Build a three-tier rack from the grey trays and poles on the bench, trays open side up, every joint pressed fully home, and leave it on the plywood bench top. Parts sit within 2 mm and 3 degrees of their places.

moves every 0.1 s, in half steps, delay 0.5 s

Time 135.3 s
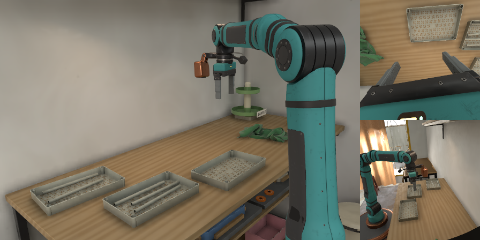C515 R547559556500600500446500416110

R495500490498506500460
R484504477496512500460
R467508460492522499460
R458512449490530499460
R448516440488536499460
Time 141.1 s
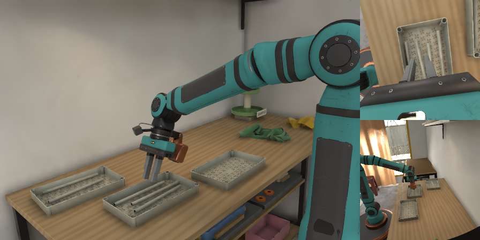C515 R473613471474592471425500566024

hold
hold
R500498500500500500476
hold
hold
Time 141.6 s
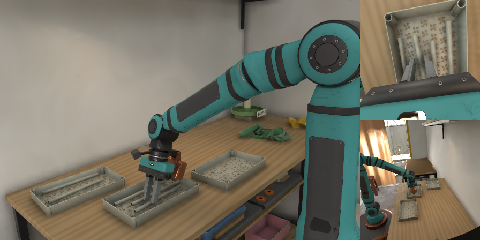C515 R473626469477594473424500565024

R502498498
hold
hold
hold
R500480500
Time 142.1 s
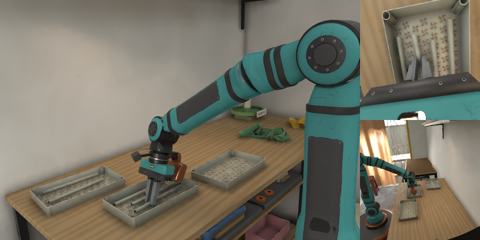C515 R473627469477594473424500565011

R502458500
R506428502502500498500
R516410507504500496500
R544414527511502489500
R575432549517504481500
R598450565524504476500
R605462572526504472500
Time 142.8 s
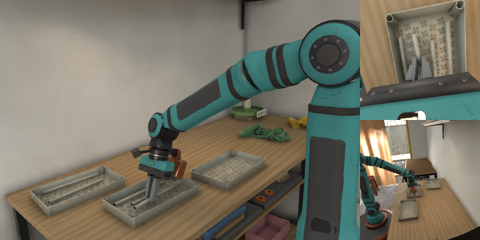C515 R473621470477594474424500565011

R609470574528504470500
R611476576530504468500
R613480576530504468500
R615484576530506468500
R615486576530506468500
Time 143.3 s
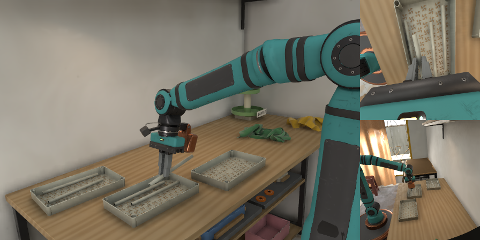C515 R489606481490599487426501567011

R615490576530506468500
R615492576530504468500
R615492574530504468500
R615492574530504468500
R613492574530506468500
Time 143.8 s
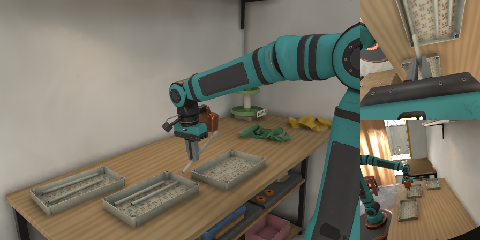C515 R515601498514599509429503571011

R613492574530506468500
R613492574530506468500
R613492574530504468500
R611490574528504468500
R607490570528504470500
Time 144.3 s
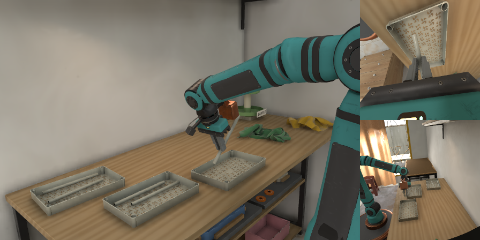C515 R541600516537588530433503574011

R600492563526504474500
R579506550520502479500
R557522538511502487500
R536532525
R527532518502500498500
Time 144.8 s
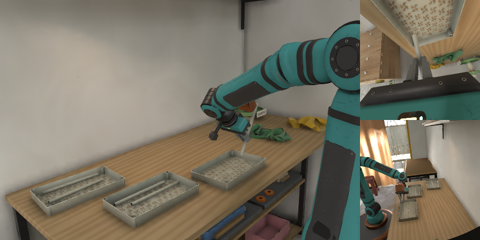C515 R566598533557568545437501578011

R516522507
hold
R500500498
hold
hold
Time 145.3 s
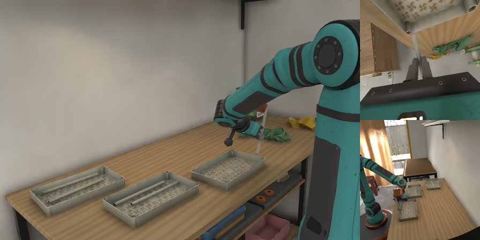C515 R579602542564558550438500579011

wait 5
R513500487
R522502479
R522504479
R511506489
R506508498
R508506505
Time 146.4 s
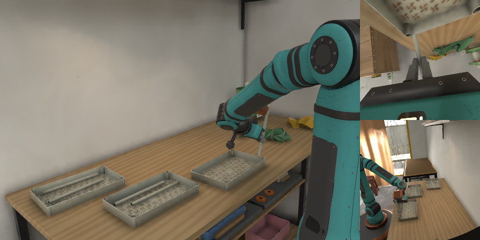C515 R580604543564558550438500578011

R508504505502500498500
R506502502504500496500
R498500496509500489500
R493500491513500483500
R489502487518500477500
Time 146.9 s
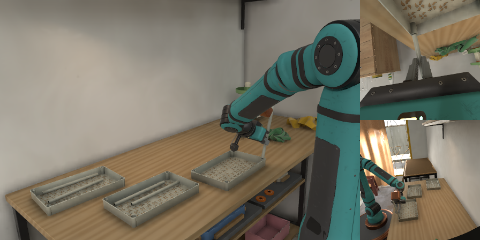C515 R583606540564558550438500578011

R489502487518500477500
R493502491513500485500
R496498496
hold
hold
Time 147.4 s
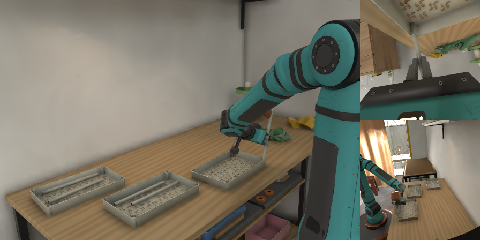C515 R583606540568550554438500578011

R498504496502500496500
R496508496504500494500
R496512496504500494500
R500510498
R500508498
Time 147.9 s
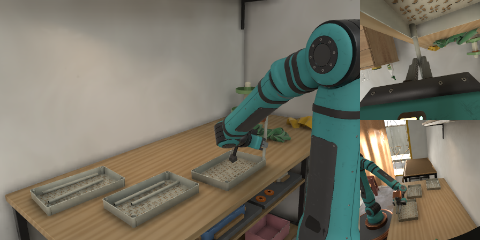C515 R582607539572540557438500578011

hold
hold
R500502498
R500500496500500500500
R500498496500500498513
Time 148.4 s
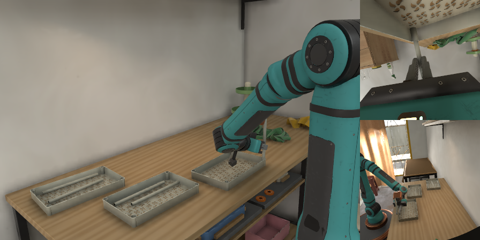C515 R581609539573536558438500578011

hold
R500498498500500500500
hold
hold
hold
R487492485
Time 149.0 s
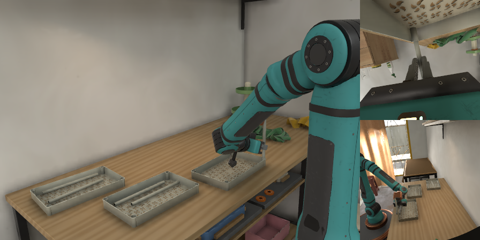C515 R581609539574534558438500578024

R470486472
R443478454498500504500
R424478444493500508500
R414484444485498517500
R413494450476498526500
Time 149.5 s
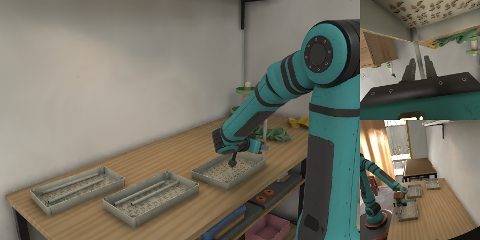C515 R580609538574535558438500578024

R417500458472498532500
R417500460471498534500
R419500460471498534500
R419502460469498534500
R417502460469498536500
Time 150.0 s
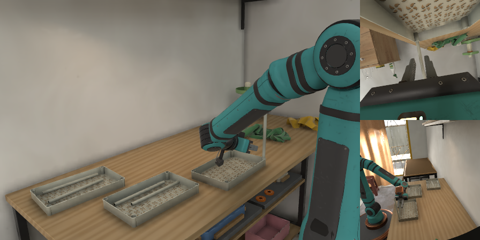C515 R566606528571543556438501578024

R417500460469498536500
R417498458469498536500
R417498458469498534500
R415498458469498534500
R415498458469498534500
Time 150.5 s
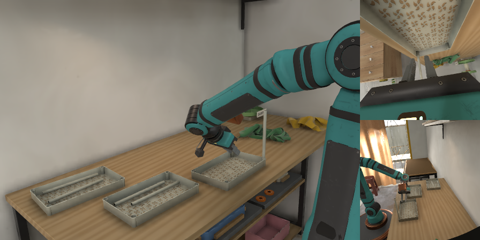C515 R545606518553573542436502577024

R415496458471498536500
R415496458469498536500
R415494458469498536500
R415494458469498534500
R415494458471498534500
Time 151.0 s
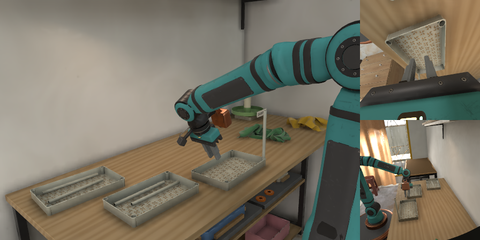C515 R525607508531592523434503575024

R415492458469498534500
R415492458469498536500
R415490458469498536500
R417490458469500536500
R417490458469500534500
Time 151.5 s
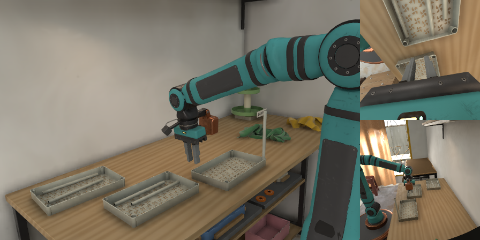C515 R505606499505600501432503573024

R419490460471498534500
R425488462474498532500
R440488470478498526500
R456490477485500519500
R475494486491500511500
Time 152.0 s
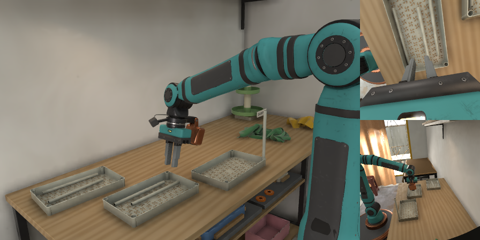C515 R486604489479595478430502572024

hold
R500498498498500502500
hold
hold
hold
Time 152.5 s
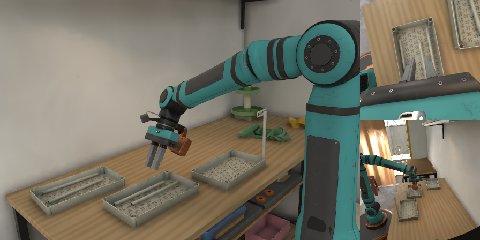C515 R473603483463585463429500571024

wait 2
R498510496504500496500
R494526494507500492500
R489548487513500487500
R487564485517502483500
R487574485519500483500
R489574487515500485500
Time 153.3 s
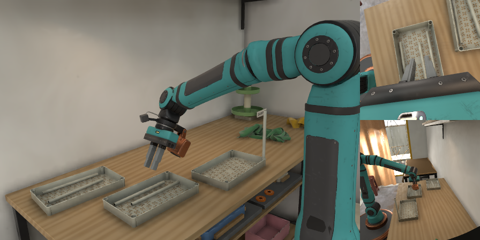C515 R473603482463585463429500571024

R495564492509500491500
R498550496
R502536498
R502526500
R500514500
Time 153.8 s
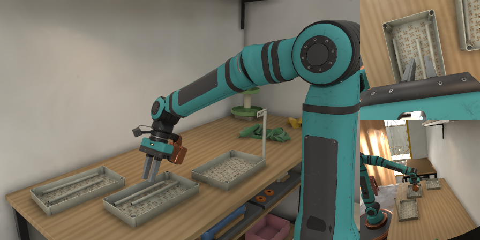C515 R470616480472592473429500571024

hold
R502500498
R502498498502500500476
hold
hold
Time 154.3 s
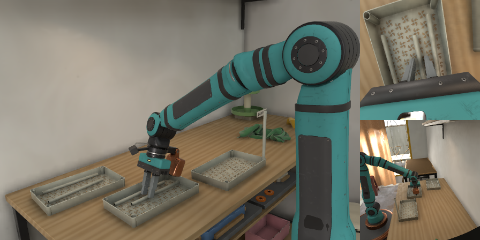C515 R469627479475594475430500571024

hold
hold
hold
R500480498
R502456500
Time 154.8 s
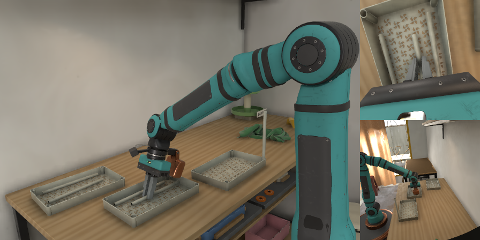C515 R469627479475594476430500571011

R508424505502500498500
R517408515504500494500
R543422543513502485500
R569450573522502476500
R588470593526504468500
R593474599529504466500
R595472601531504464500
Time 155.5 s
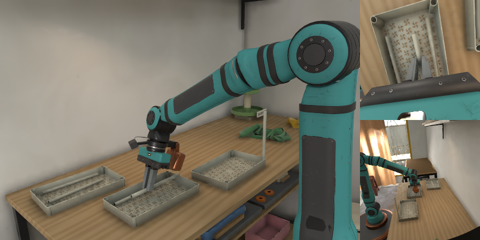C515 R470618480476594476430500571011

R597470601531502464500
R595470601531502464500
R595470601531502466500
R595470599533502466500
R595468599533504464500
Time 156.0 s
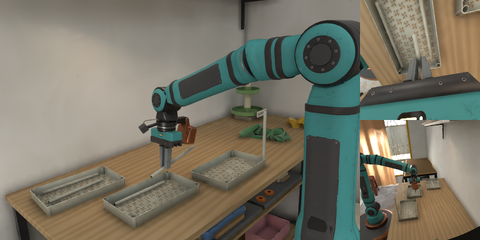C515 R489607500498600496432501573011

R595470599533504464500
R593474599531504464500
R593478597531502464500
R593482597531502464500
R593486597531502464500
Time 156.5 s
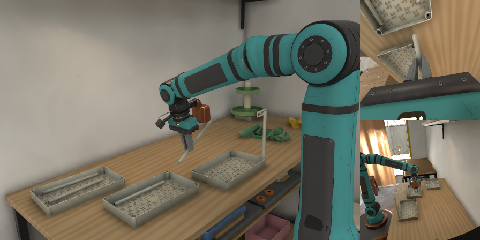C515 R511600524524595519434502575011

R593492597531502466500
R589500595531502466500
R582508586528502470500
R567522567520502477500
R549532546513500487500
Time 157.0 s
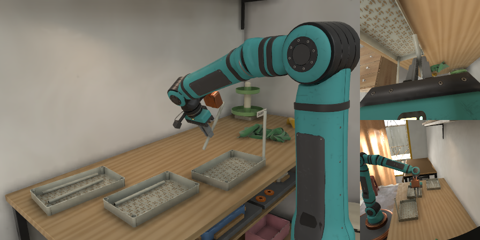C515 R532595547549579538437502577011

R536536529507500492500
R525534518
R515524509
hold
hold
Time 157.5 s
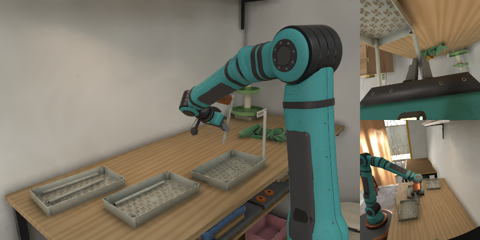C515 R549599565563559549438500579011

hold
hold
hold
hold
hold
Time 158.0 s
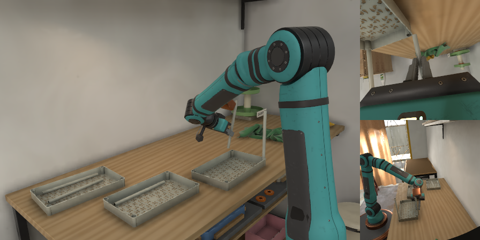C515 R553604568564558550438500579011

R500496496
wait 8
R511500489
R521502483
R521504483
R513508491
R506508498
R506506502
R508502503500500498500
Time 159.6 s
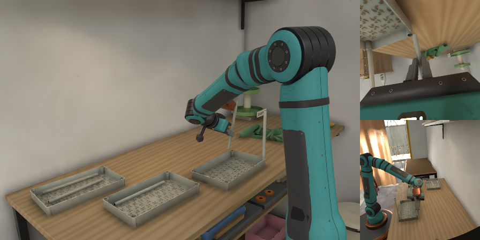C515 R554604566564558550438500579011

R506500502502500496500
R500500498509500491500
R492500493513500483500
R489500487518498477500
R487502487518498477500
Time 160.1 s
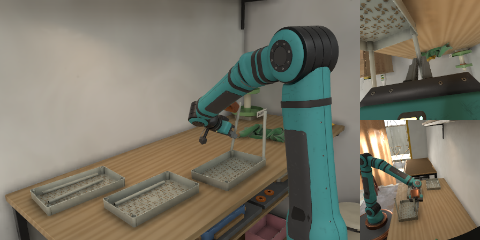C515 R556606566564558550438500579011

R491500489513500485500
R496498494507500492500
hold
hold
hold
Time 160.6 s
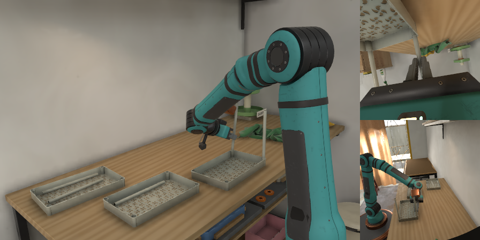C515 R555607565571544556438501578011

R498504498502500496500
R496510496504500494500
R496512496
R500510496
R502506496
hold
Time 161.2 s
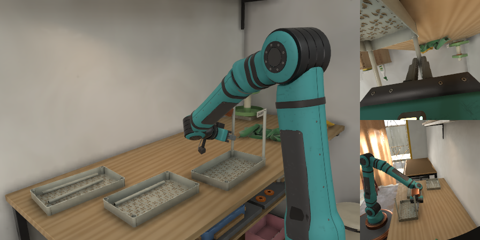C515 R554607564572540557438500578011

R500502498500502500500
R500502498500502498500
R500500498
R500498496502500498513
hold
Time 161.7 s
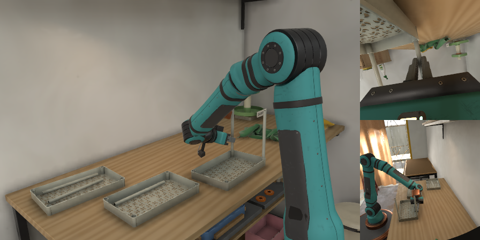C515 R554609564573536558437500578011

hold
hold
hold
hold
R487492487
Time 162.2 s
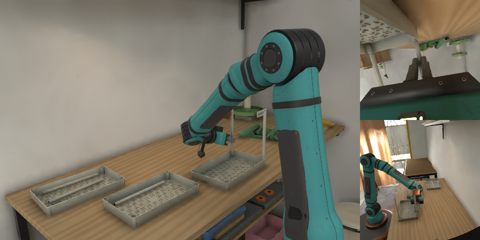C515 R553609564574534558438501579022

R470486474
R443478452498500504500
R426476439493500508500
R421482432485498517500
R425492432478498526500
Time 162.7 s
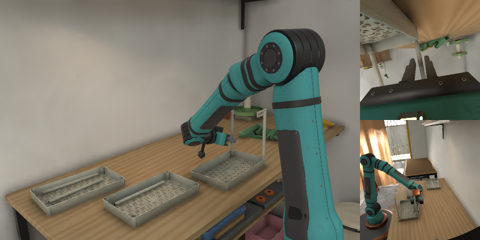C515 R554609564574534558438501579024

R429500435472498532500
R430502437471500534500
R428502439469498534500
R430502437469498536500
R428500437469498536500
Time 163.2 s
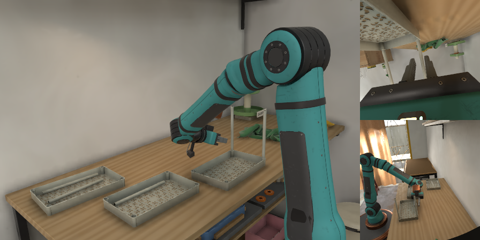C515 R541606554572540557438501578024

R430498437471500536500
R428500437471500534500
R429498435471498536500
R429498435469498536500
R429496435469498536500
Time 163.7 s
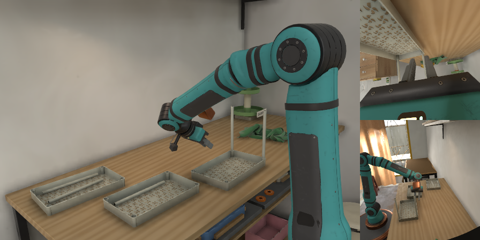C515 R523606538555571544436502577024

R428496437469500534500
R429496435469500534500
R427496435469498536500
R427494435471498536500
R427492435471498536500
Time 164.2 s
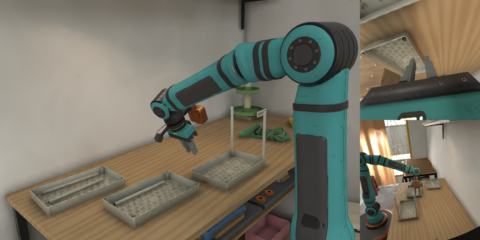C515 R506607523533591526435502576024

R429492435471498534500
R428492437469498536500
R428490437469500536500
R428490437469500536500
R429488435469500534500
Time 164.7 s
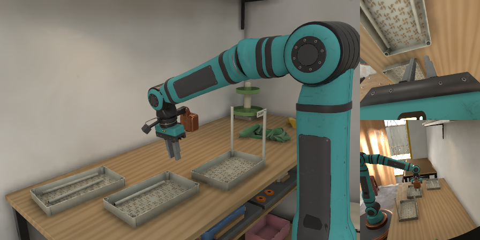C515 R489606508507600504433502574024

R430488437471498534500
R434488441474498532500
R447490452478500526500
R462492465485500519500
R481494483491500511500
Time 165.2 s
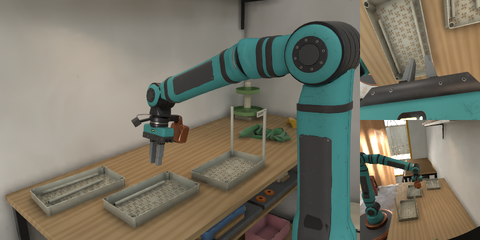C515 R473605493481596480432501573024

R492496493496500506500
R500498498
hold
hold
hold
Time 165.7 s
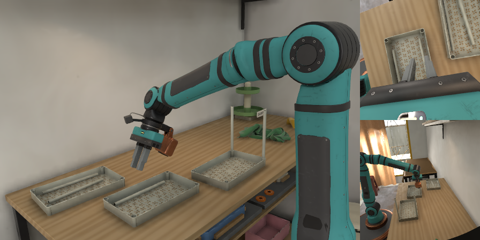C515 R461603483464586465431500572024

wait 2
R498510498504500496497
R492526495509500493500
R487548491513498487500
R485564489517498483500
R485570489517498483500
R489568491515498485500
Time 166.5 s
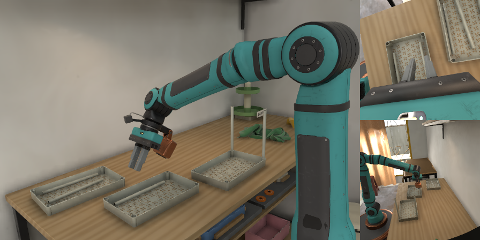C515 R460603482462585463431500572024

R494554494
R496542496504500496500
R500532498
R502528498
R504516496
